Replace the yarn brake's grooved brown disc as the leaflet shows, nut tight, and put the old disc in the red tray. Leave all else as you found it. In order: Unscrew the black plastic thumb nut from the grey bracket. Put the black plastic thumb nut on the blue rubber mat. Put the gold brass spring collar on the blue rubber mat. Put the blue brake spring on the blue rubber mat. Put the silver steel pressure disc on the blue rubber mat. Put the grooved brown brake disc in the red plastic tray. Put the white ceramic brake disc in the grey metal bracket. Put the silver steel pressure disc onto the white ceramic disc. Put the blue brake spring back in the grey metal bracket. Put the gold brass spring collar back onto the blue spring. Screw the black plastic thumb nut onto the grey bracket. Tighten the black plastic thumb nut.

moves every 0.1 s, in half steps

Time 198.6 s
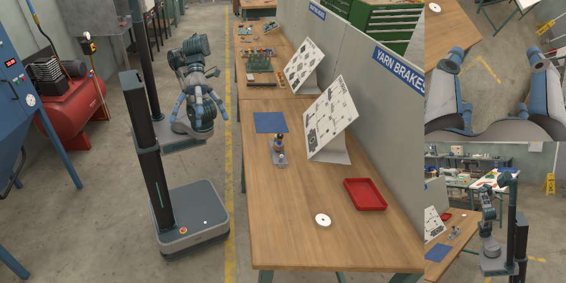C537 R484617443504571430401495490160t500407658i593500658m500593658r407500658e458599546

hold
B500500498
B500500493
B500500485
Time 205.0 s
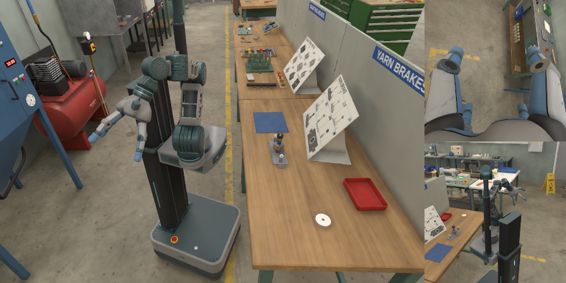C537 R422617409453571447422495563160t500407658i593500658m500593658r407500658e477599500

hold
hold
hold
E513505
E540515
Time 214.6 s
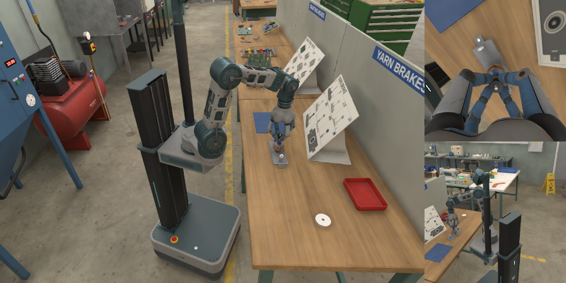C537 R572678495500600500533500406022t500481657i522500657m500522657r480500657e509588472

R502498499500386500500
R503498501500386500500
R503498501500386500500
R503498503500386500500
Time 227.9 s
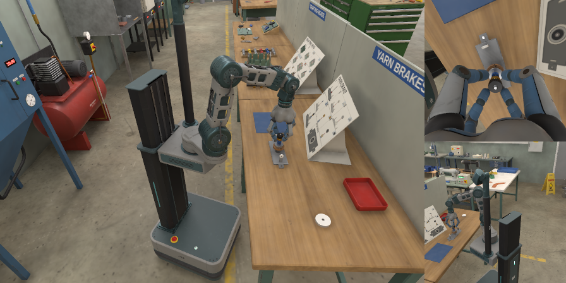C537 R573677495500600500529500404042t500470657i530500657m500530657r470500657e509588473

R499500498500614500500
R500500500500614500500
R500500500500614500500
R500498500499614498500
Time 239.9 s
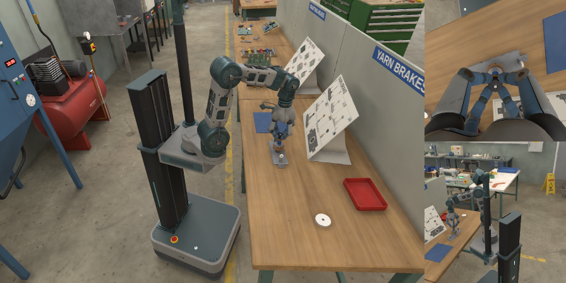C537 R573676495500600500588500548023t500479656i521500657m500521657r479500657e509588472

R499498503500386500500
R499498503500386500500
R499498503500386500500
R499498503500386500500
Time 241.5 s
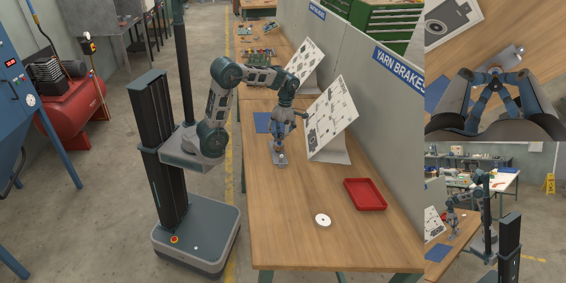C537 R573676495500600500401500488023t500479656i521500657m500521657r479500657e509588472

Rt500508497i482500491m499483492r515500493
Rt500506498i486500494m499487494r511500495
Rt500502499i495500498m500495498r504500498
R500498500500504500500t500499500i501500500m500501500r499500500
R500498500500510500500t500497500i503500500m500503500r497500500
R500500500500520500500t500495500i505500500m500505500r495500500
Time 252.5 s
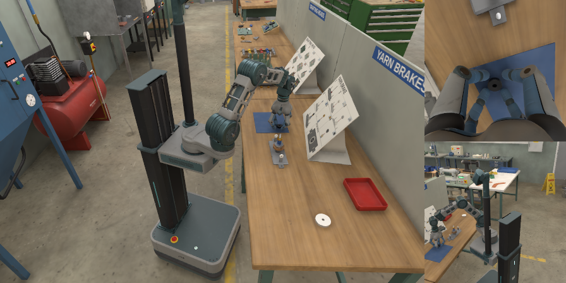C537 R586698549500600500458500591040t500470657i532500657m500530657r470500657e537602505

R495438487502508495500t500505498i490500497m500491497r508500497
R493422473504518490500t500501500i499500500m500499500r501500500
R487424453510532483500t500504499i494500498m500494498r506500498
R483436438513542475500t500497502i503500502m500505502r496500502
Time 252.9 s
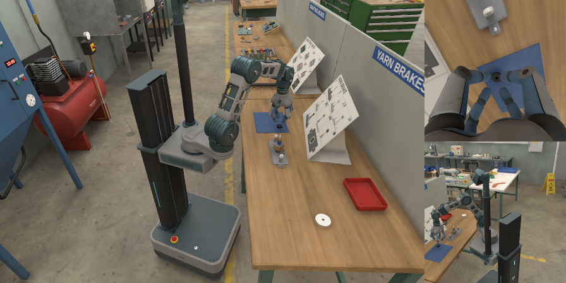C537 R584684544508600504470499595033t500473656i527500656m500525656r474500656e528595496

R479444429514546472500
R478444427514548472500
R478448422511552480500
R478450418511554489500m500501500
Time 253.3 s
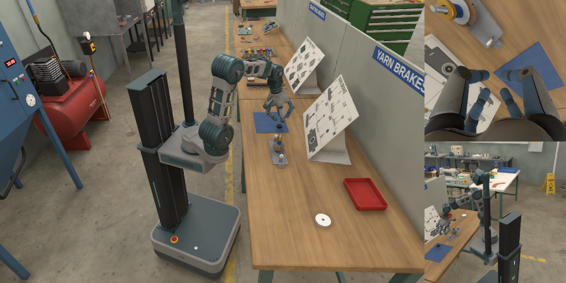C537 R581672528529596507504491600039t500471658i529500657m500529658r471500657e509588480

R480458417509556501500
R482470416507556512500
R484482420506554524500
R486492426504552531500
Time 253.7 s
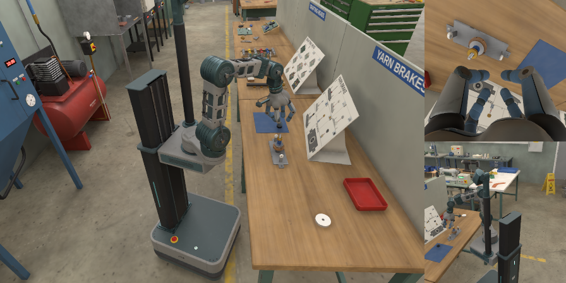C537 R576666511525597502543487589040t500471658i529500657m500529657r471500657e501587472

R487502427503550533500
R488510429502546536500
R490536446503534527500
R496566469502520514500
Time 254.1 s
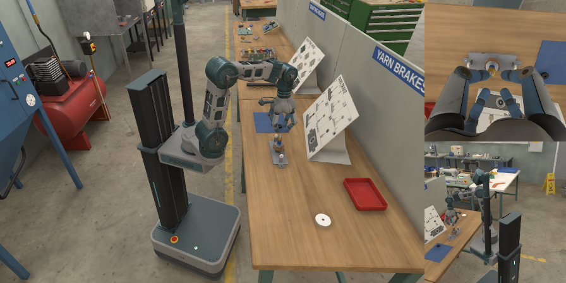C537 R573668497503600500571498570040t500471658i529500658m500529657r471500657e506588471

R497570488500508506500
R501554497
R500530500
R500510500500500500500
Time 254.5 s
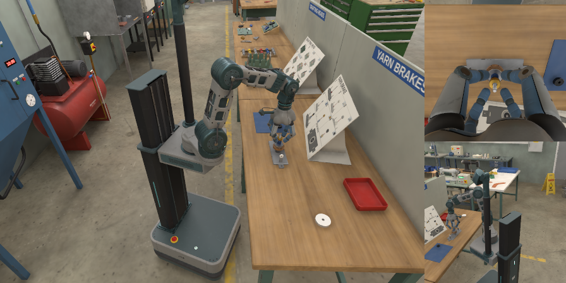C537 R573680495500600500574500568040t500471658i529500658m500529657r471500657e510589472

R500500500
hold
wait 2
Rt500504500i496500500m500497500r503500500
Rt500506500i495500500m500495500r505500500
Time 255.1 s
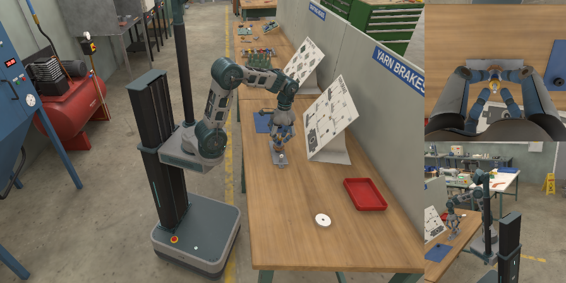C537 R573680495500600500574500568037t500472658i528500658m500528657r472500657e510589472

Ri495500500
Rt500506500i495500500m500495500r505500500
Rt500506500i495500500m500495500r505500500
Rt500506500i495500500m500495500r505500500
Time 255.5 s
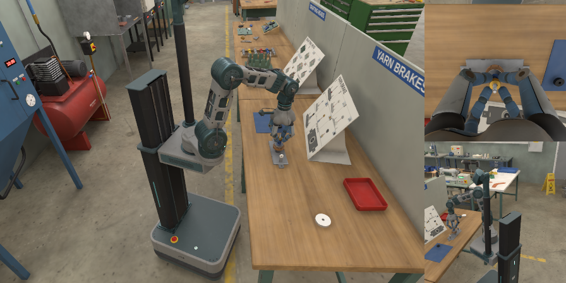C537 R573680495500600500574500568024t500480658i522500658m500522657r478500657e510589472

Rt500506500i495500500m500495500r505500500
Rt500501499i495500500m500495500r501500500
Rt500503498i498500499m500498499r502500499
Rt500506497i494500497m500493497r507500497
R500500500t500509496i490500495m500490495r511500495
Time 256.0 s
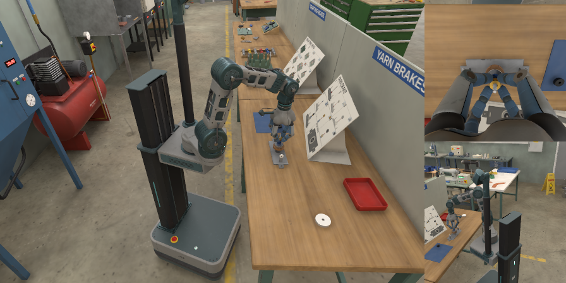C537 R573680495500600500574500568021t500481658i519500658m500521658r479500658e510589472

hold
R500498500m500490495
R500484500
R500462500
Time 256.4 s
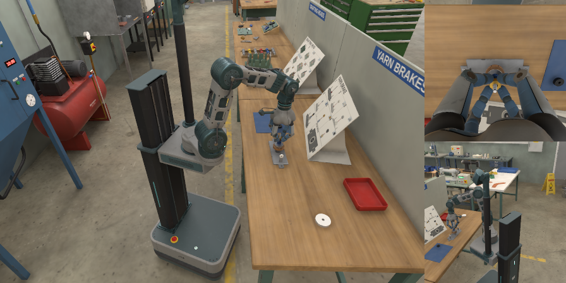C537 R573679495500600500574500568019t500482658i519500657m500520658r480500657e509589472

R502442504
R502432510500500496500
R508446534502500484500t500509496i489500494m500488494r512500494
R510470561504500472500t500510496i488500494m500486494r513500494
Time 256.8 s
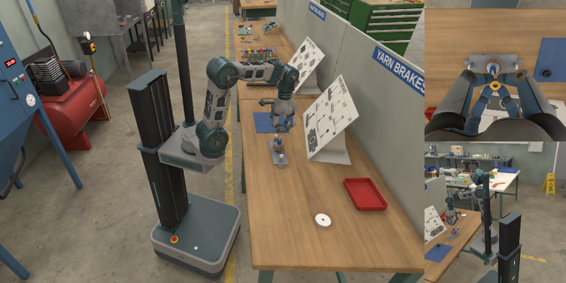C537 R574667498505600501574495567019t500482658i519500657m500520657r480500657e505587471

R514490581503500466500t500509496i489500494m500488494r512500494
R517500586505500465500t500508497i491500496m500489495r510500495
R519512592505500472500t500509496i489500495m500488494r512500495
R521526597506500482500t500510496i488500494m500486494r513500494
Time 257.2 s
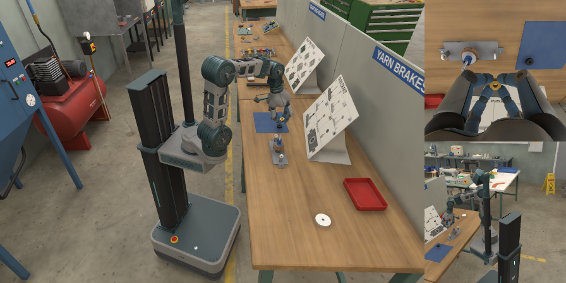C537 R578666516528596504571477567019t500482658i519500657m500520657r480500657e503587473

R525538600504498500500t500510495i487500493m500486493r514500493
R526544598501498517500
R525548589496500528500i487500494e591534583
R525550585494500533500e597548587
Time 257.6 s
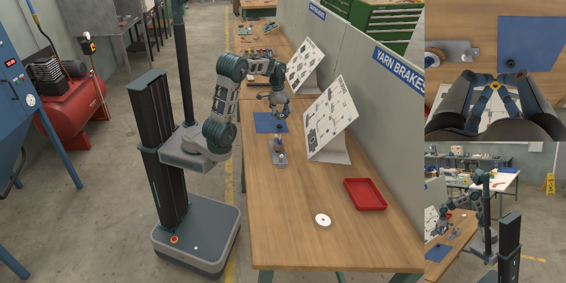C537 R583675536519598504572483567019t500482658i518500657m500520657r480500657e518590488

R521558571493500531500
R518570558494500526500
R511574537496500517500
R504568516
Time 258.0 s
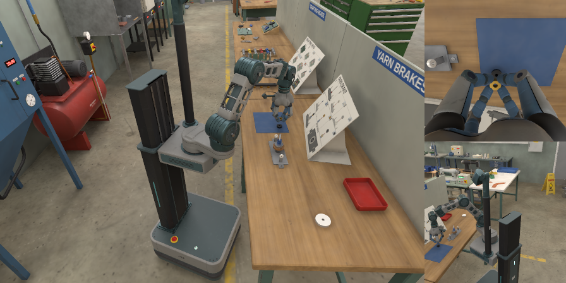C537 R586689549500600499574501567019t500482658i518500657m500520657r480500657e535600503

R500548500
R498530496
R499514498t500508497i489500495m499487494r512500495
Rt500507497i491500496m499490495r509500496
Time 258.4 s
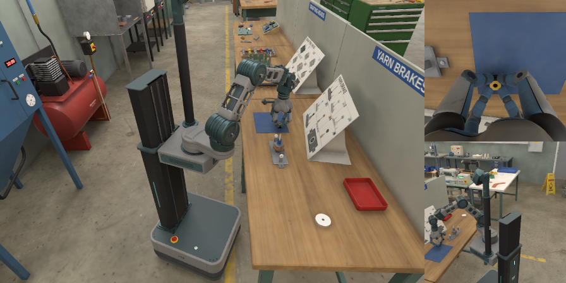C537 R586697549500600500574500567019t500482658i518500657m500520657r480500657e537602505

Rm499490495
hold
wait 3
R500500500
R500502500
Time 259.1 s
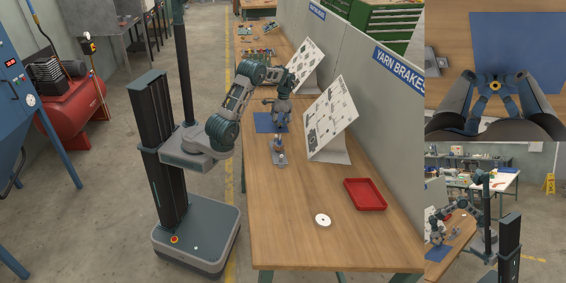C537 R586697549500600500574500567019t500482658i519500657m500520657r480500657e536602505

hold
hold
Rt500506497i493500496m499491496r508500496
Rt500503499i497500499m500496499r504500499
Rt500499500i501500500m500501500r499500500
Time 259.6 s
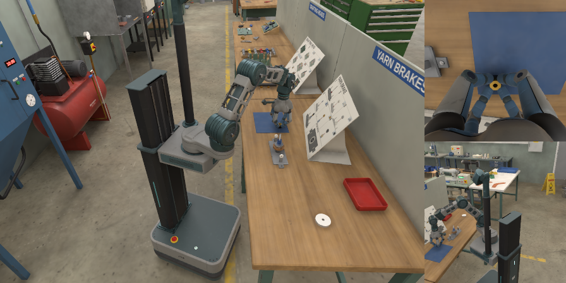C537 R586697549500600500574500567020t500482658i519500657m500520657r480500657e537602505

Rt500497500i503500500m500503500r497500500
Rt500495500i505500500m500505500r495500500
Rt500491500i508500500m500508500r492500500
Rt500493500i506500500m500505500r495500500
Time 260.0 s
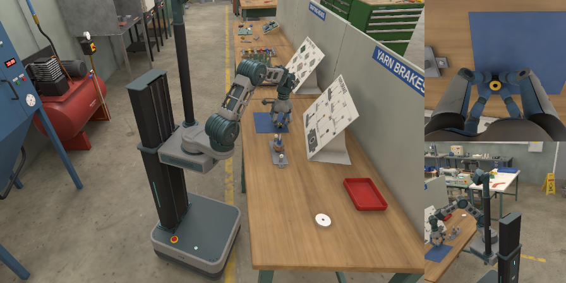C537 R586697549500600500574500567033t500474658i525500657m500526658r474500658e537602505

Rt500496500m500502500r498500500
R500498500i501500500
R500484500t500501500
R499464498
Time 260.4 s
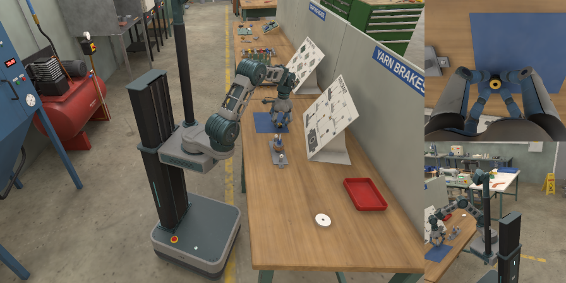C537 R586695549500600500574500567036t500473658i527500657m500527658r473500658e536602504

R496442491502500495500
R493426477502500490500
R487426453505500481500
R480438432505500472500
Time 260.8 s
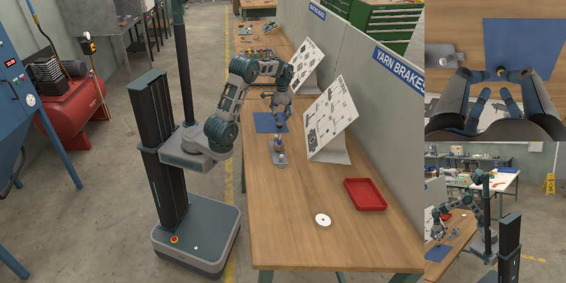C537 R584681542511599503573490567035t500473658i527500657m500527658r473500658e528596497

R477444419508500466500
R475446415506500467500
R476450412501500478500
R477456410498500490500
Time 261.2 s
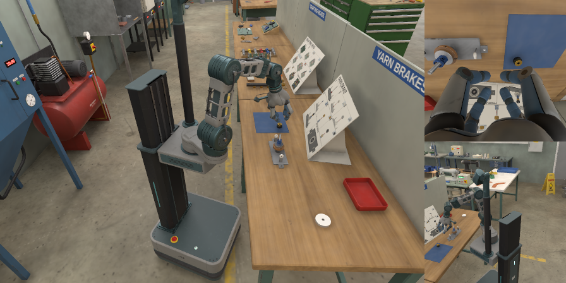C537 R580670524530595506570474567035t500473658i527500657m500527658r473500658e508588479

R478466407494502507500
R480478406493502520500
R482490410494500531500
R484498416493500535500
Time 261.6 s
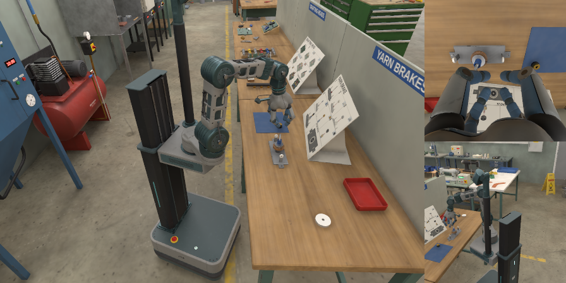C537 R575666505516599502573486567035t500473658i527500657m500527658r473500658e501587471

R488520429494500533500
R490546446496500528500
R495568467497500519500
R499576487
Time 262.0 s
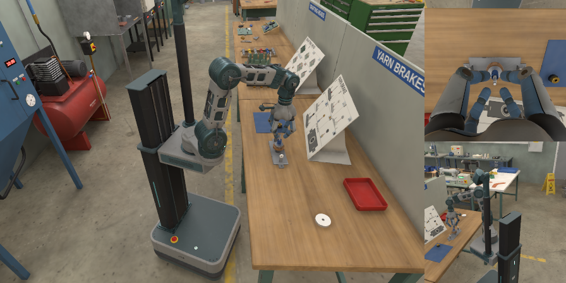C537 R573676495500600500574500568035t500473658i527500657m500527658r473500658e508588471

R499566498
R498548501
R500526500
hold
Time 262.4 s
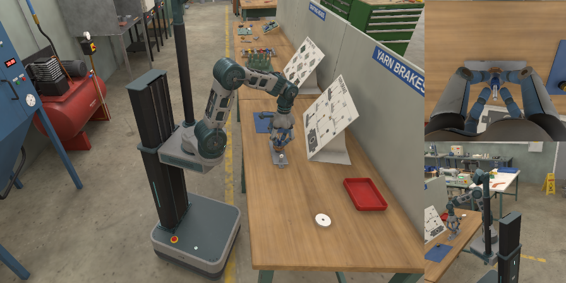C537 R573685495499600500574501568035t500473658i527500657m500527658r473500658e511590473

hold
hold
Rt500506500i495500500m500495500r505500500
hold
Rt500506499m500495500r505500500
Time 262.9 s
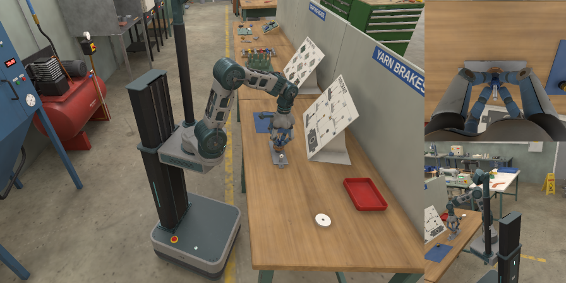C537 R573685495500600500574500568026t500478658i523500657m500523658r477500658e511590472

Rt500506499i495500500m500495500r505500500
Rt500506500i495500500m500495500r505500500
Ri495500500m500495500r505500500
Rt500505500i495500500m500495500r505500500
Rt500500499i495500500m500499500r506500500
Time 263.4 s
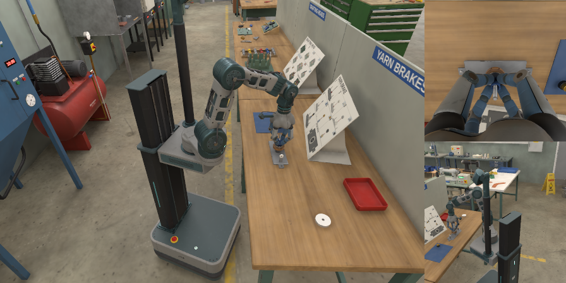C537 R573684495500600500574500568016t500484658i518500658m500519659r482500658e511590472

Rt500503498i498500499m500496498r503500498
Rt500506497i494500497m500491496r507500496
Rt500509496i490500494m500487493r511500493
Rt500509496i488500493m500486493r513500493
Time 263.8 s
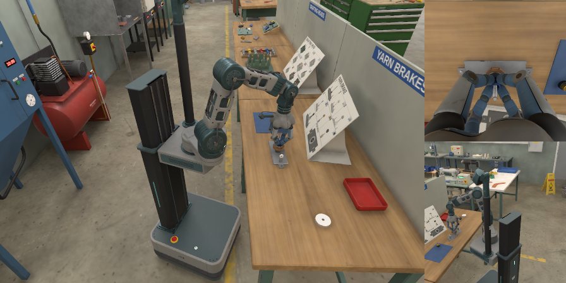C537 R573685495500600500574500568014t500485657i517500657m500518658r483500657e511590472

R500492500
R500474500r512500494
R500454500
R500438500
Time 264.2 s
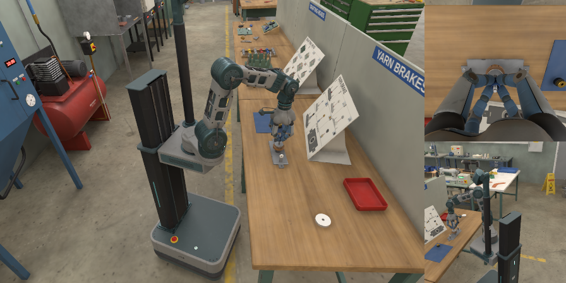C537 R573678495500600500574500568014t500485657i517500657m500518658r483500657e509589472

R499430503501500497500
R498428512500500496500
R495438528502500488500
R491464556503500477500
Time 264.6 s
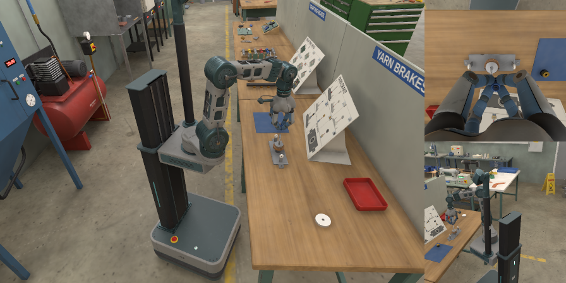C537 R572664499507600501574494567014t500485657i517500657m500518658r483500657e504587471

R484490576504500468500
R483502588505500465500
R482512592507500471500
R483526594508500484500
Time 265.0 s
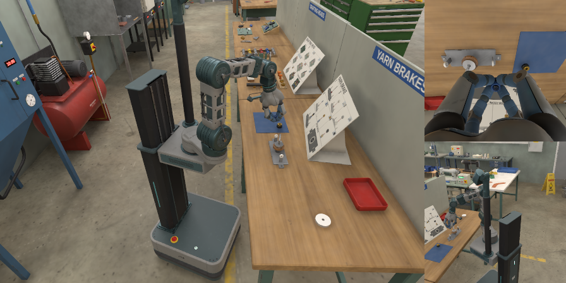C537 R569666518528596505571476567014t500485657i517500657m500518658r483500657e497586469

R484538596506498498500e530506540
R488548594501498513500
R488554590497500523500
R492556588493500531500
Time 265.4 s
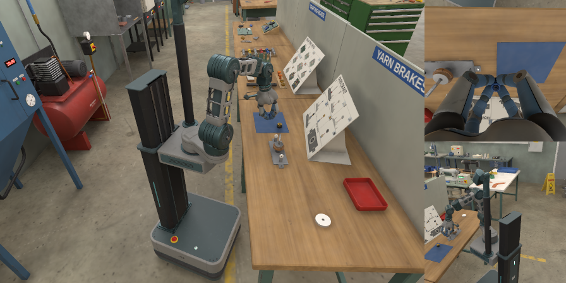C537 R566676537518598504573484567014t500485657i517500657m500518658r483500657e507588481

R493562581492500534500
R494570563495500528500
R496576543497500519500
R498572520499498509500
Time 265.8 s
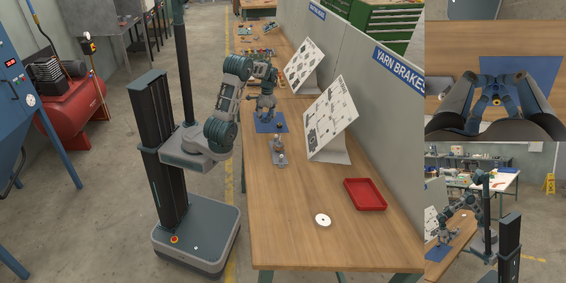C537 R565691549501600499574500567014t500485657i517500657m500518658r483500657e522594498

R498558505
R499538498
R499520498
R500508500
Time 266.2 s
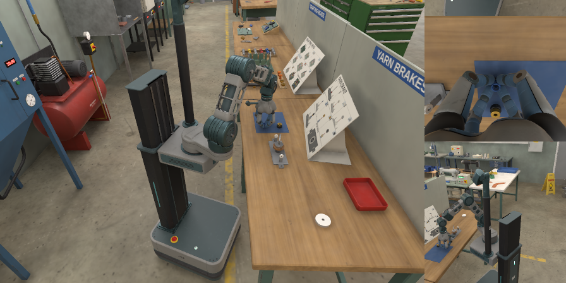C537 R564698549500600500574500568014t500485657i517500657m500518658r483500657e525597501

R500502500
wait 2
Rt500505498i493500497m500492496r507500497
Rt500501500i499500500m500499500r501500500
Rt500498500i502500500m500502500r498500500
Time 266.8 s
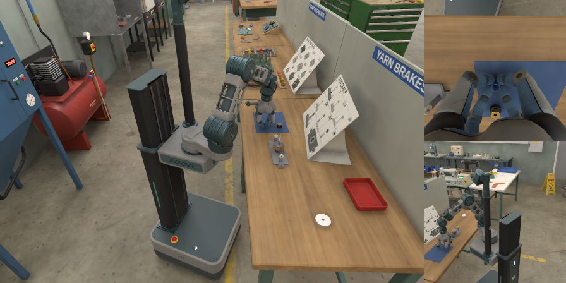C537 R564698549500600500574500568015t500484658i517500657m500519658r483500658e525597501

Rt500496500i504500500m500504500r496500500
Rt500491499i508500499m500507499r492500499
Rt500479499i520500500m500519499r481500499
Rt500482500i517500501m500516500r483500500
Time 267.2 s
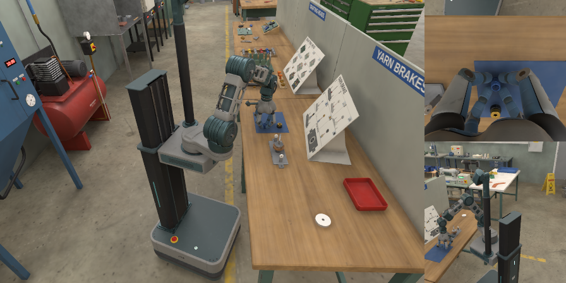C537 R564698549500600500574500568033t500474657i526500657m500526658r475500657e525597501

hold
Ri504500500m500504500
hold
R500492500
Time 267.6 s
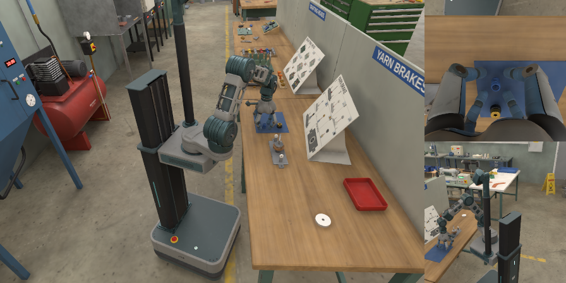C537 R564698549500600500574500568056t500463657i537500657m500537658r463500658e525597501

R500474500
R502450495501500497500
R502430480501500493500
R503420460505500485500
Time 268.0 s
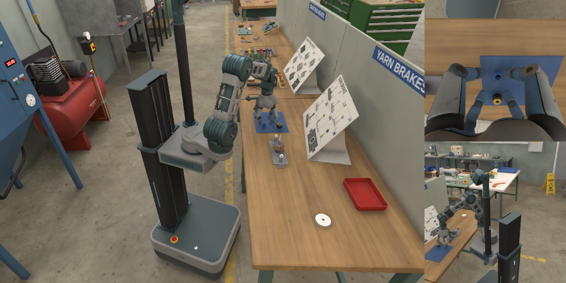C537 R565686547504600501573496568056t500462657i537500657m500537658r462500658e521593497

R505426435506500474500
R508436416508502466500
R510440409508502466500
R511444407503500475500
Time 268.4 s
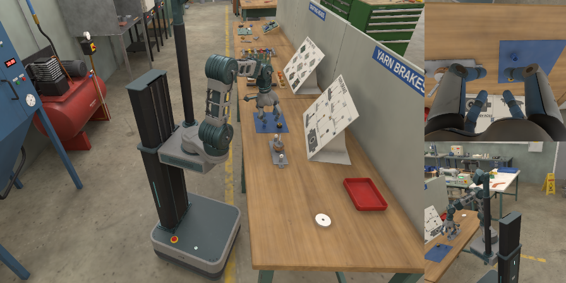C537 R567673530526596507571476566056t500462657i537500657m500537658r462500658e505587478

R513450403497500488500
R516462400493502503500
R519476401493502518500
R519490405492500532500
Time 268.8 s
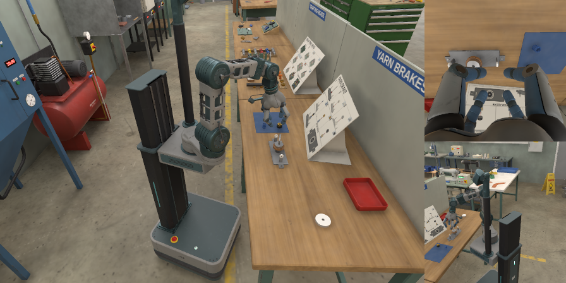C537 R570666509521598504572482567056t500462657i537500657m500537658r462500658e497586469

R518502410492500538500
R518520423495500535500
R511552450497500523500
R505580476
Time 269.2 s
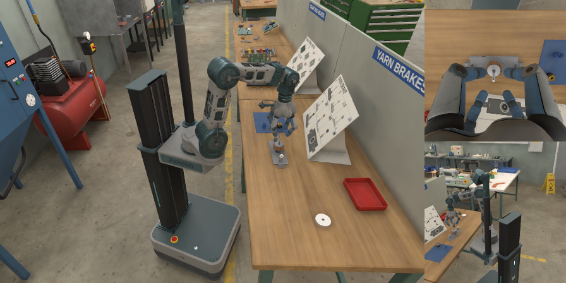C537 R573673496500600501573499568056t500462657i537500657m500537658r462500658e506588471

R501590493
R499580498
R498562501500500500500e519514505
R498540501
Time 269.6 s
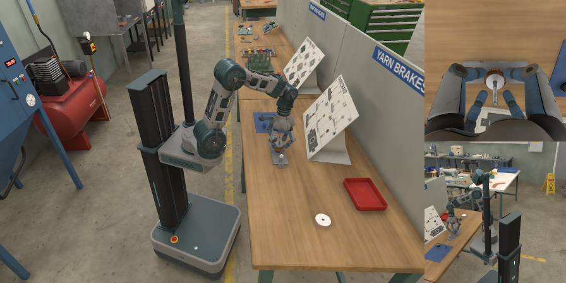C537 R573688495499600500573500568056t500462657i537500657m500537658r462500658e512590473

R498518501
hold
hold
hold
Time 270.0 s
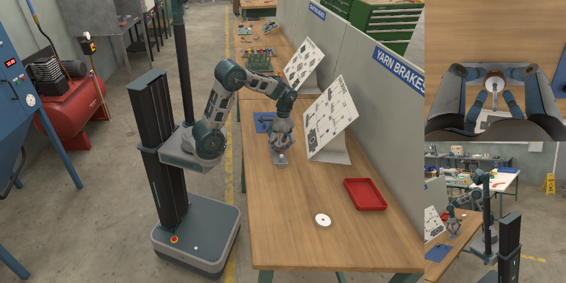C537 R573689495500600500573500568056t500462657i537500657m500537658r462500658e513591473

Rt500503500i497500500m500496500r504500500
Rt500505500i495500500m500495500r505500500
Rm500495500r505500500
Rt500505500i495500500m500495500r505500500
Rt500505500i495500500m500495500r505500500
